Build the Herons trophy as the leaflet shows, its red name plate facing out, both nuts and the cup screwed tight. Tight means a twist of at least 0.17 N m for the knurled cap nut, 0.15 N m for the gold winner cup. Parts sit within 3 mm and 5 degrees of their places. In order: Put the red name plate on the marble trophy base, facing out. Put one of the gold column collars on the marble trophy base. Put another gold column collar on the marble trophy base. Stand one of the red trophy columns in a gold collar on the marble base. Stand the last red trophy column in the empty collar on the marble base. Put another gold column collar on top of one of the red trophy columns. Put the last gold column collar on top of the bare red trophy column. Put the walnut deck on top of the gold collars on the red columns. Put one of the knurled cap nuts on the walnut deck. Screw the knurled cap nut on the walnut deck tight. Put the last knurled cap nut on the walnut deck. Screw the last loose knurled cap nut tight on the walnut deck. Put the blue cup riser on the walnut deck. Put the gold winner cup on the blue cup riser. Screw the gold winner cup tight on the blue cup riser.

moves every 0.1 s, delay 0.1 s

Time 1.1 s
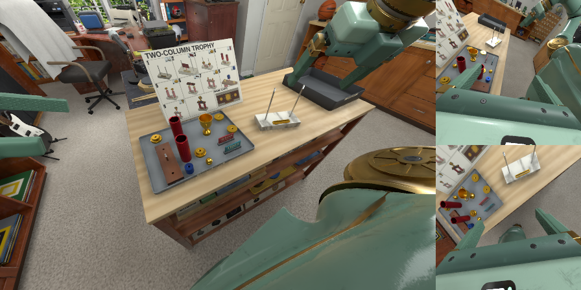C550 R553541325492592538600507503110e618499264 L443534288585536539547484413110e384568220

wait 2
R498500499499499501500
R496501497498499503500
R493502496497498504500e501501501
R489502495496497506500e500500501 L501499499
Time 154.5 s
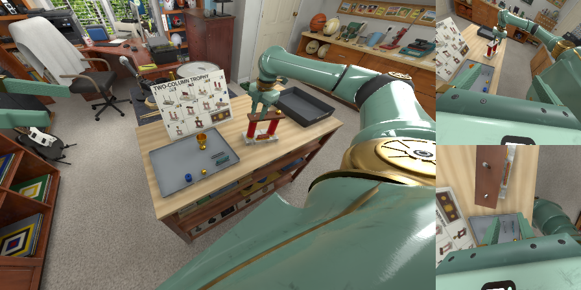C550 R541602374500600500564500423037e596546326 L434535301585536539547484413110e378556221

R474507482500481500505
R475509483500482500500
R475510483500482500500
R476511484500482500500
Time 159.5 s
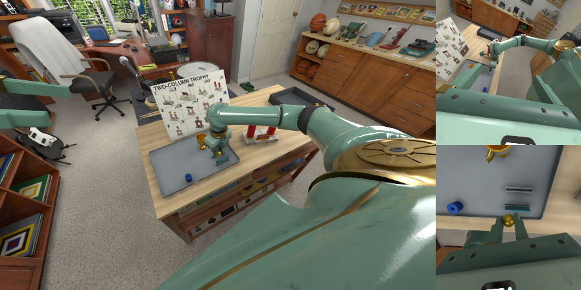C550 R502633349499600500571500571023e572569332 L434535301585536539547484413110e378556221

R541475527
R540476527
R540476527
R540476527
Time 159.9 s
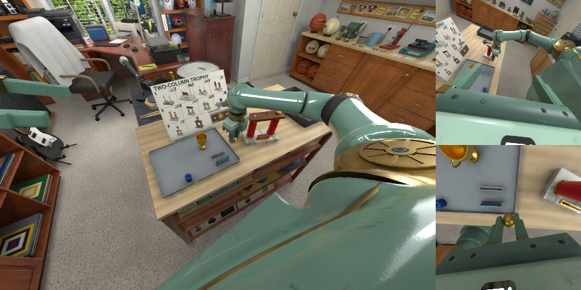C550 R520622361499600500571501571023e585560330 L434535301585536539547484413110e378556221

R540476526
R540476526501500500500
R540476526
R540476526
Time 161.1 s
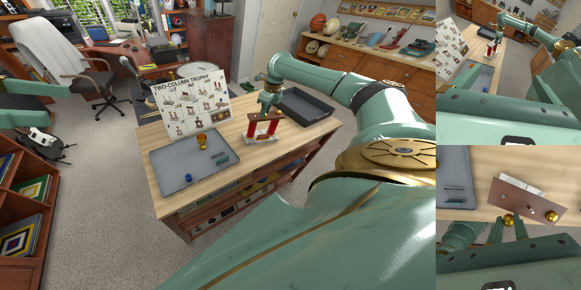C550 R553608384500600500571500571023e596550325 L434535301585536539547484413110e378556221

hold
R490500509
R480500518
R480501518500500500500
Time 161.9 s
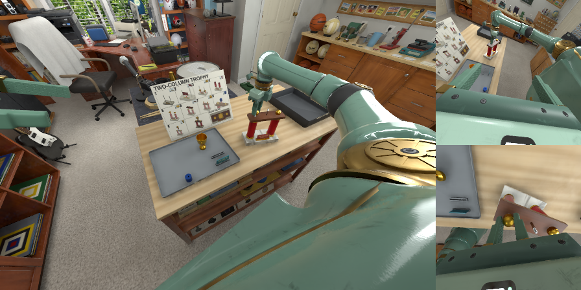C550 R545610391500600500571500571023e585555331 L434535301585536539547484413110e378556221

R500509500
R500506499
R501502499
hold
hold
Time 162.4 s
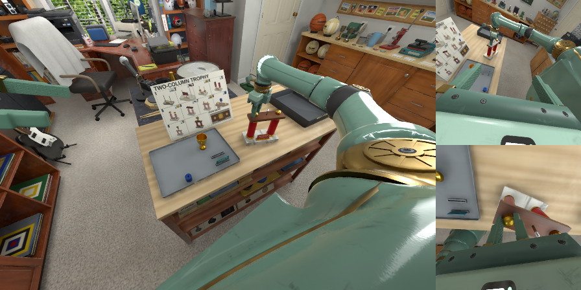C550 R545613392500600500571500571023e585556331 L434535301585536539547484413110e378556221

R501502499500522500500e502496500
R501502499499544500500
R501502499499551500500
R500502498499552500500
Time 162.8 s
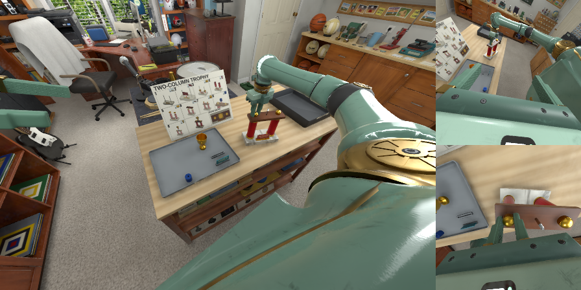C550 R545612392500600501593500536023e585555331 L434535301585536539547484413110e378556221

R500502498499553501500
R500502498499552501500
R500502498499552501500
R499502498499553501500
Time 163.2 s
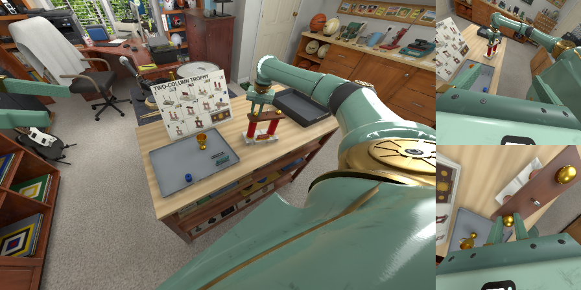C550 R545613392500600501591500459023e586554331 L434535301585536539547484413110e378556221

R499502498499553501500
R499502498499552502500
R498502499499552502500
R498502499499552501500e500495501
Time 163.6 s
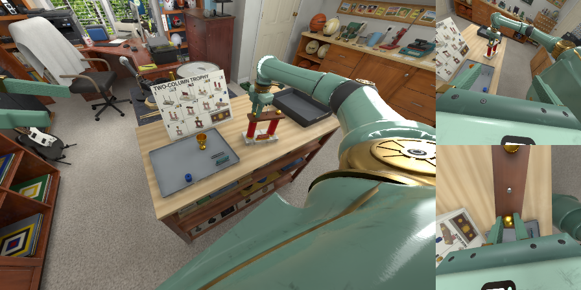C550 R545613391500600501534501406023e586553331 L434535301585536539547484413110e378556221

R498502499499552501500
R498502499499552501500
R498502500499552501500
R498502500499553501500
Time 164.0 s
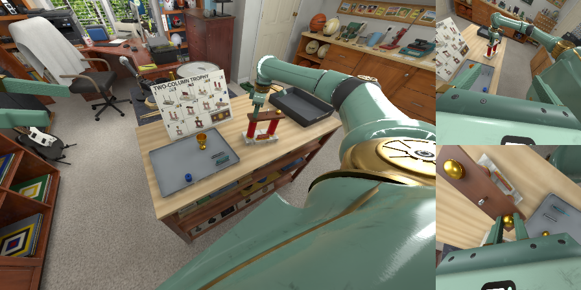C549 R545612391501600501457501410023e586551331 L434535301585536539547484413110e378556221

R498502500499552501500
R498502500499552502500
R499502500500553502500
R499502501500552501500
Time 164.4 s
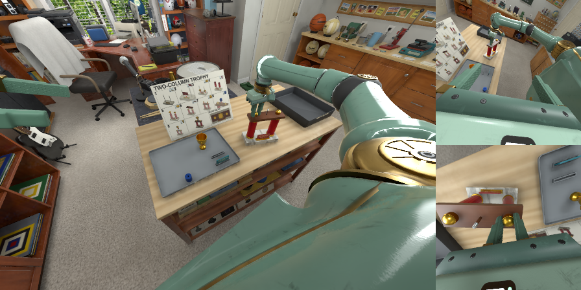C549 R545612391500600500406500467023e586550332 L434535301585536539547484413110e378556221

R499502501499552501500
R499502501499552501500
R500501501500553501500e500494501
R500501501500553501500
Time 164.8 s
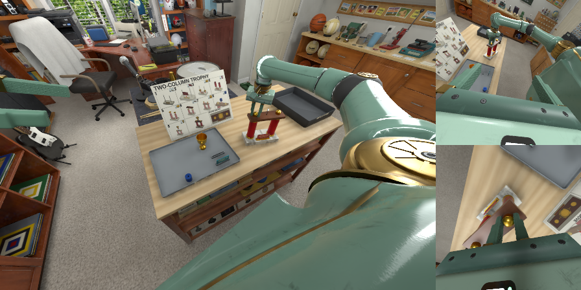C549 R545612391500600500410500544023e586549332 L434535301585536539547484413110e378556221

R500501500500552501500
R501501500500552501500
R501501500499552501500
R501501500499549501500
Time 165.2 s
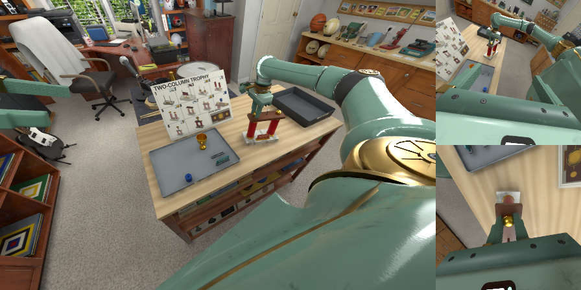C550 R545613391500600500468500595023e586547332 L434535301585536539547484413110e378556221

R501501499500531500500
hold
hold
hold
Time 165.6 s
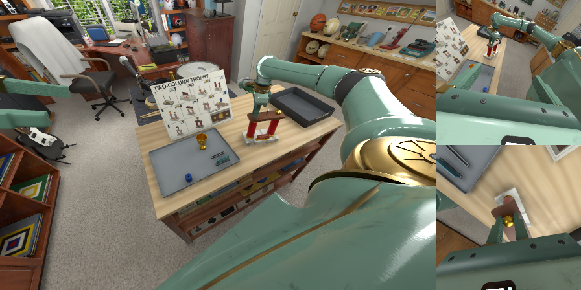C550 R545613391500600500505500600023e586547332 L434535301585536539547484413110e378556221

R501501499500477500515
R501501499500454500509
R501501499501446500500
R501500499501446500500
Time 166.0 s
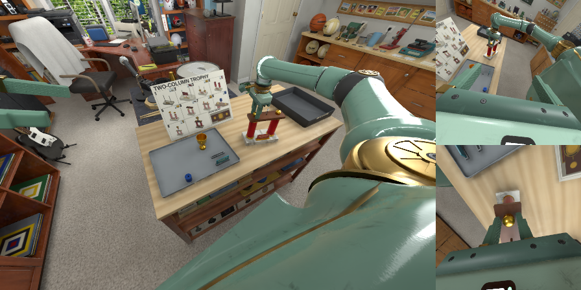C550 R545613391499600500461500592032e586548332 L434535301585536539547484413110e378556221

R500499500501446499500
R500499500501446499500e499500501
R500500500500445500500
R500500500500446500500
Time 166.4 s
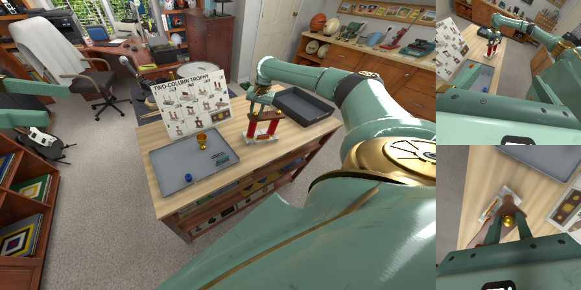C550 R545613391500600500406500533032e586548332 L434535301585536539547484413110e378556221

R500500499501446500500
R500499499501446500500
R501499499501446499500
R500499500501446499500
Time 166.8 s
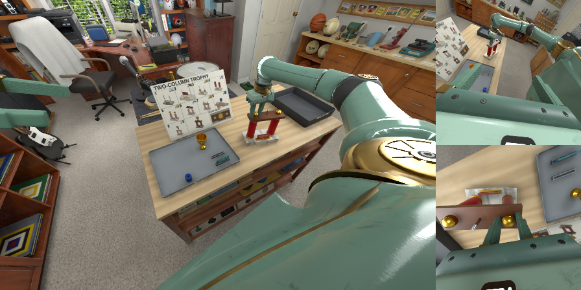C550 R545613391499600500412500453032e586550331 L434535301585536539547484413110e378556221

R500500500500446500500
R500500500500446500500
R500500499501447500500e500500500
R500499499501447500500
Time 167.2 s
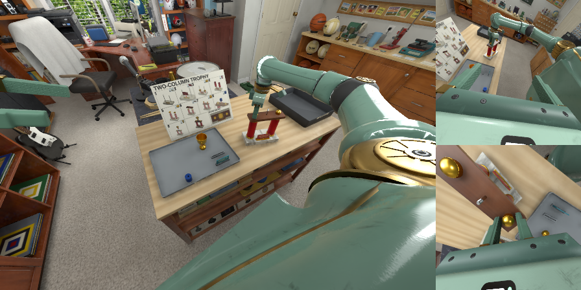C550 R545613391500600500476500403032e586551331 L434535301585536539547484413110e378556221

R501499500501446500500
R501500500501446500500
R500500500501446499500
R500499499501446499500
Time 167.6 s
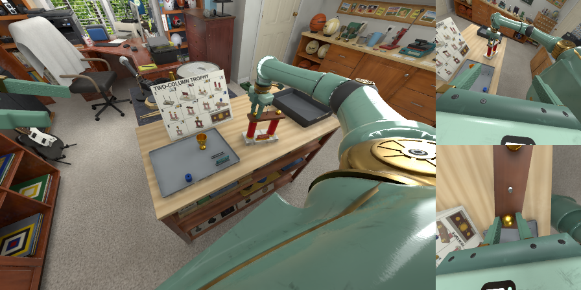C550 R545613391499600500555500416032e586552331 L434535301585536539547484413110e378556221

R500499499501445500500
R500500500501445500500
R500500500501446500500
R500499500501446500500
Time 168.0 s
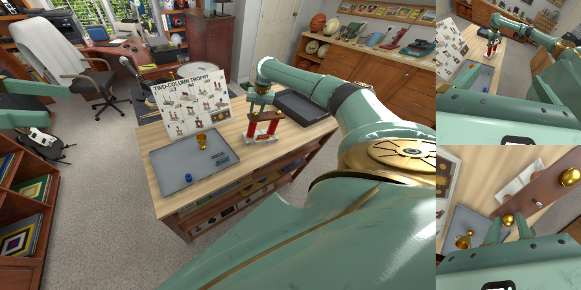C550 R545613391500600500599500485032e586554331 L434535301585536539547484413110e378556221

R500500499500446500500e500500500
R500500499500446500500
R501499500501445500500
R500500499501449500500
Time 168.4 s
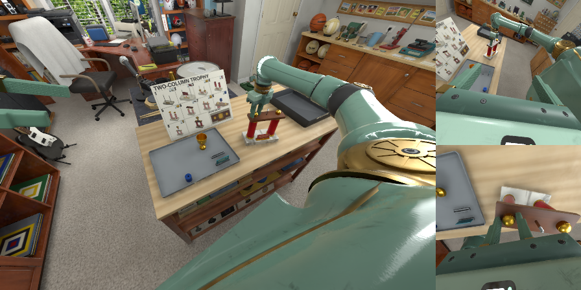C550 R545613391500600500578501562032e586555331 L434535301585536539547484413110e378556221

R500499499501469500500
hold
R500499500500499500500
R500500500
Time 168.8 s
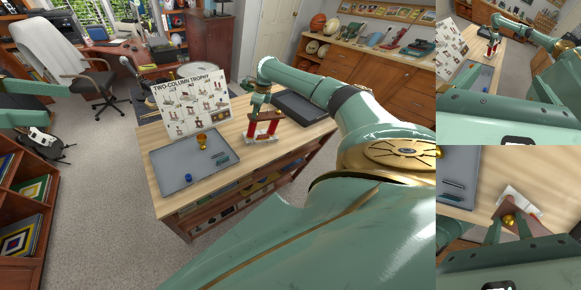C550 R545613391500600500549500587032e586556330 L434535301585536539547484413110e378556221

hold
R500500500500504500468
R500499500500522500500
R500499499499541500500
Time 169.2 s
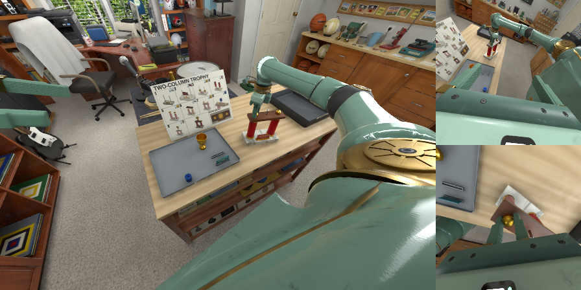C550 R545613391500600500555500584023e586556330 L434535301585536539547484413110e378556221

R500499499499550500500
R500499499500551500500
R500499499500551501500
R500499499499550501500
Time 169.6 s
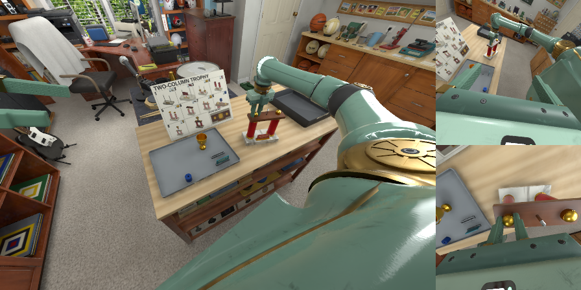C550 R545613391500600500597500524023e586555331 L434535301585536539547484413110e378556221

R500499499499551501500
R500499499499551501500
R500499499499552501500e501495500
R500499499499551501500
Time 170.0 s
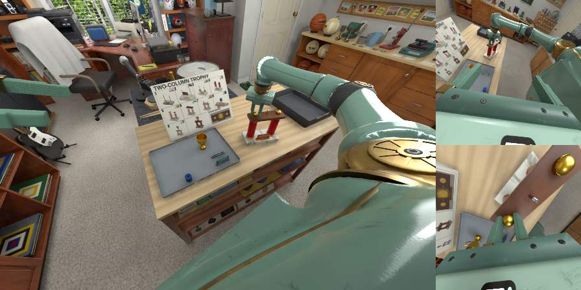C550 R545613391500600500586500449023e586554331 L434535301585536539547484413110e378556221

R500499499499551500500
R500499499500551500500
R500499499500551500500
R500499499499551501500
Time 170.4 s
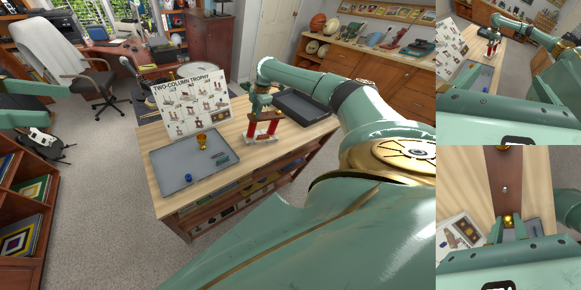C550 R545613391500600500525500403023e586552331 L434535301585536539547484413110e378556221

R500499499499551501500
R500499499499551500500
R500499499499551500500e500494501
R500499499499551501500
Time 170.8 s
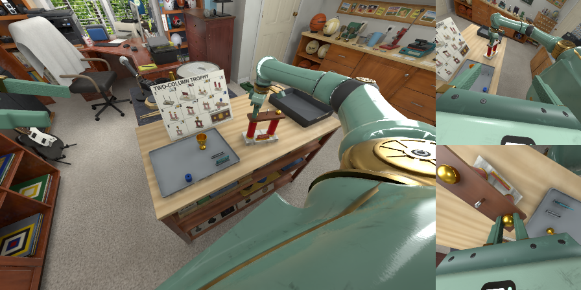C550 R545613391500600501449501414023e586551331 L434535301585536539547484413110e378556221

R500499499499551501500
R500499499499550501500
R500499499499550501500
R500499499499551501500
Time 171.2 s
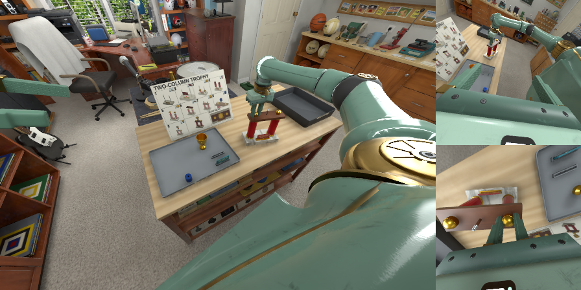C550 R545613391500600500403501475023e586549331 L434535301585536539547484413110e378556221

R500499499499551501500
R500499499499552501500
R500499499500551501500
R500499499500551501500
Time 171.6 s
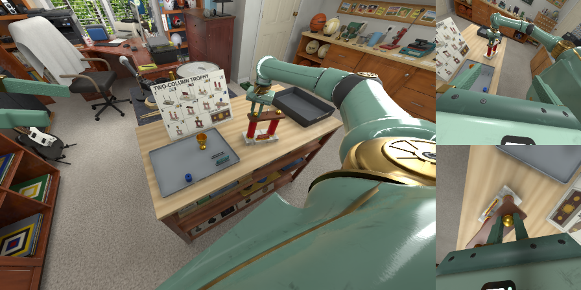C550 R545613391500600500414500551023e586549332 L434535301585536539547484413110e378556221

R500499499500551501500
R500500499500552501500e501494500
R500499499500551501500
R500499499500547501500
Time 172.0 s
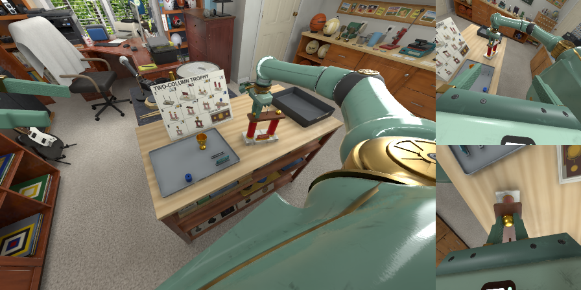C550 R545614391500600500475500597023e586547332 L434535301585536539547484413110e378557221

R500499499500529501500
hold
hold
R500499499500500500500
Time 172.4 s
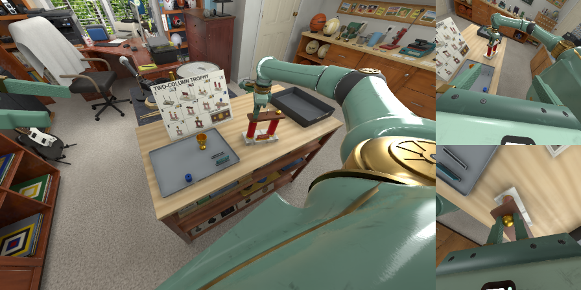C550 R545614391500600501511499599023e586547332 L434535301585536539547484413110e378557221

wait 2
R500499499500478500514
R500499499500456500510
R500499499500450499500
R500500500501450500500
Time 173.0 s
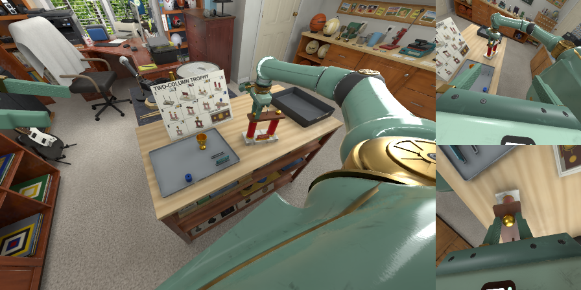C550 R545613391500600500468500595033e586547332 L434535301585536539547484413110e378556221

R500500499501449500500
R501499499501449500500
R501499500500449499500
R500500500500449499500
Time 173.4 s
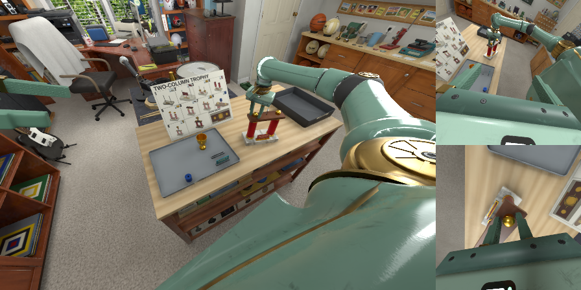C550 R545613391499600500411499545033e586549331 L434535301585536539547484413110e378556221

R500500500501450500500
R500499500501449500500e501498500
R500499499501450500500
R500499499501449500500
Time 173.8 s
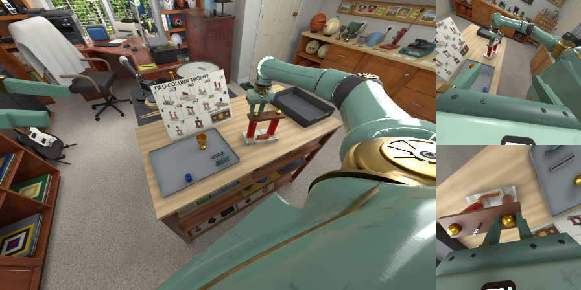C550 R545613391499600500405500469033e586549331 L434535301585536539547484413110e378556221

R501500499500449499500
R500500500500449499500
R499499500501449500500
R500499499501449500500
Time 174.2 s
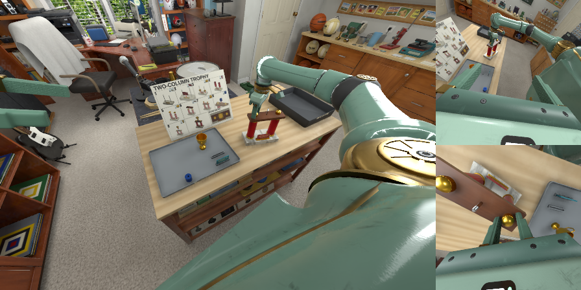C550 R545613391500600500454500411033e586550331 L434535301585536539547484413110e378556221

R501499500501449500500
R500500500501449500500
R500500500501449499500
R501500499501449499500
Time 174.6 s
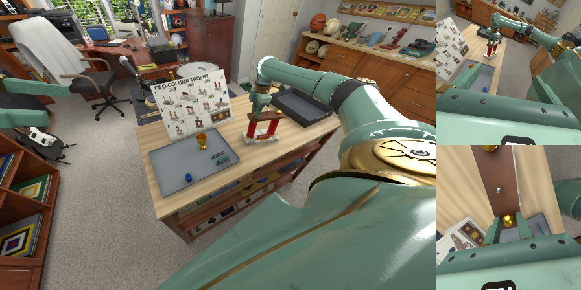C550 R545613391499600500530500405033e586552331 L434535301585536539547484413110e378556221

R501499499501449500500
R500499500500450500500
R500499500500449500500
R500500499501449500500e500500500
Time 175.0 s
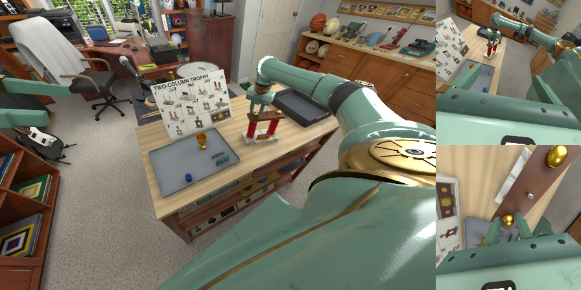C550 R545613391500600500589500454033e586553331 L434535301585536539547484413110e378556221

R500500499501450500500
R500499500501449500500
R500500500501449500500
R500500500501450500500
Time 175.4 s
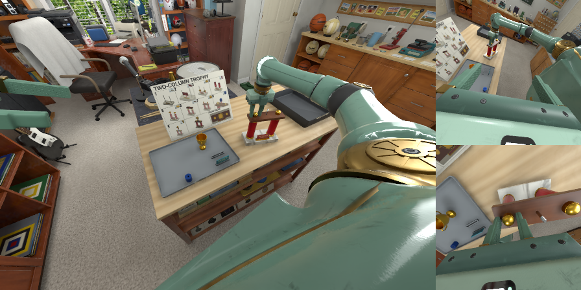C550 R545613391500600500595500530033e585555331 L434535301585536539547484413110e378557221

R500499499501450500500
R501499499501452500500
R500499500500471500500
hold
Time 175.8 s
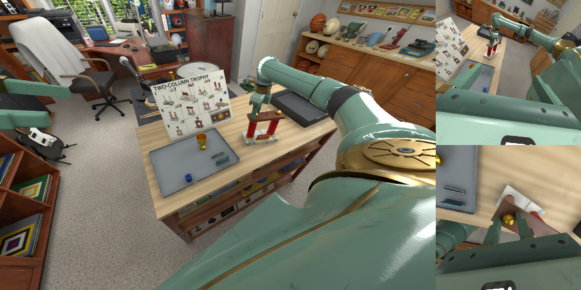C550 R545613391499600500552500585033e586556330 L434535301585536539547484413110e378557221

R500499500500499500500
hold
R501500499500504500468
R501500499500522500500
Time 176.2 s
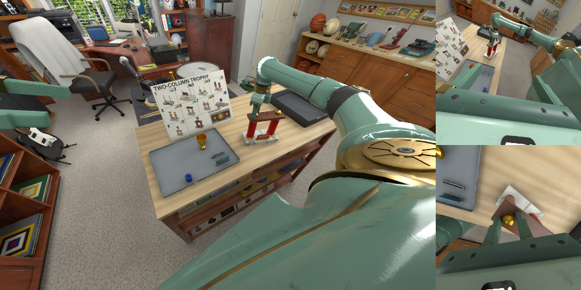C550 R545613391499600500550500587030e585556331 L434535301585536539547484413110e378557221

R500500499500541500500
R500500499499549500500
R500500499499551500500
R500500499499551500500e501494501
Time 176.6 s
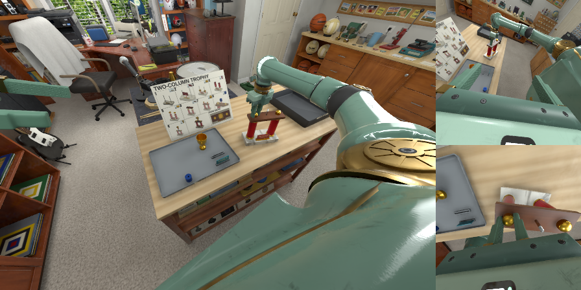C550 R545613391500600500590500543022e586556331 L434535301585536539547484413110e378557221

R500500499499551500500
R500500499499551500500
R500500499499551501500
R500500499499551501500
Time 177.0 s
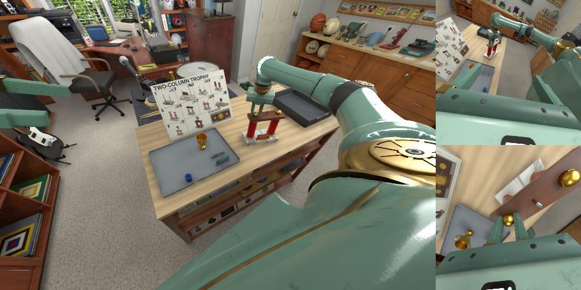C550 R545613391500600500594500466022e586553331 L434535301585536539547484413110e378556221

R500500499499551500500
R500500499500551500500
R500500499500551500500
R500500499499551501500
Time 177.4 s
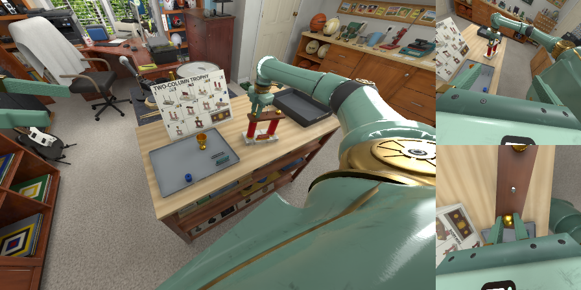C550 R545613391500600500543500410022e586552331 L434535301585536539547484413110e378556221

R500500499499551501500
R500500499499551500500
R500500499499551500500
R500500499499551501500e500494501
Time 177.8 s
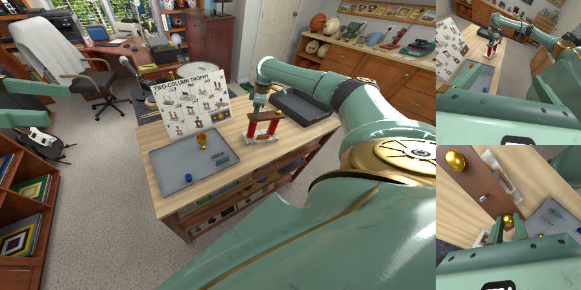C550 R545613391500600501466501406022e586552331 L434535301585536539547484413110e378556221

R500500499499551501500
R500500499499552501500
R500500499499551501500
R500500499499551501500
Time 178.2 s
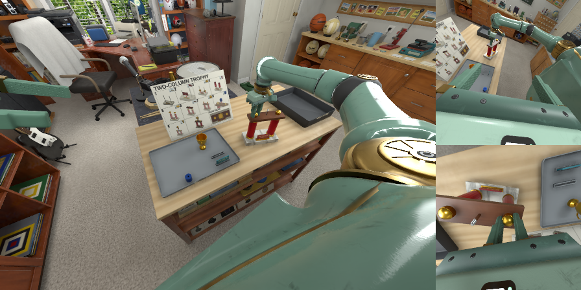C550 R545613391500600501410500457022e586550331 L434535301585536539547484413110e378557221

R500500499499550501500
R500500499499551501500
R500500499499551501500
R500500499499551501500
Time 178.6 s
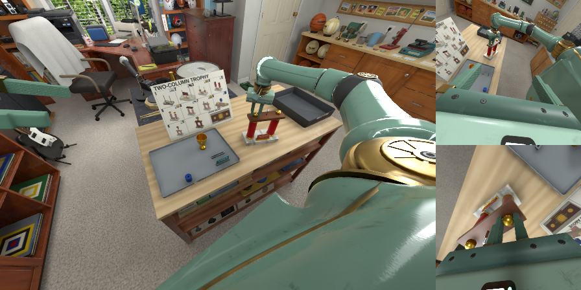C550 R545613391500600500406500533022e586549331 L434535301585536539547484413110e378557221

R500500499499551501500
R500500499500551501500
R500500499500551501500
R500500499500551501500e500494502
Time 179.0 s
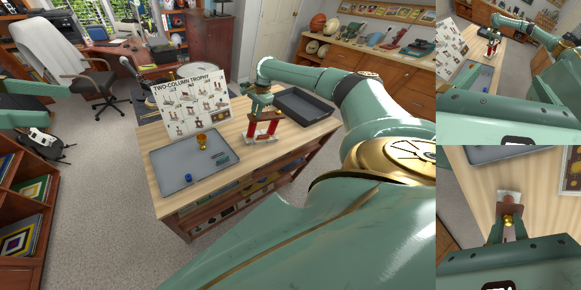C550 R545613391500600500456500590022e586548332 L434535301585536539547484413110e378556221

R500500499499548501500
R500500499500529500500
R500500499500510500500
hold
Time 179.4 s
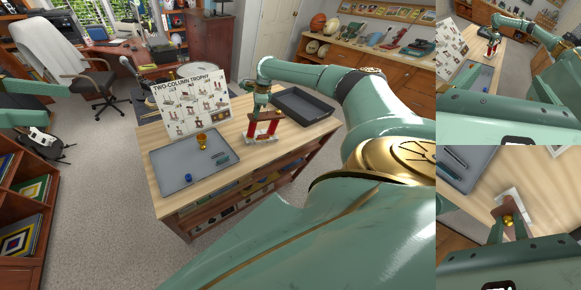C550 R545613391500600500511500599022e586546332 L434535301585536539547484413110e378556221

hold
R500500499500478500514
R500500499500456500510
R500500499501449500500
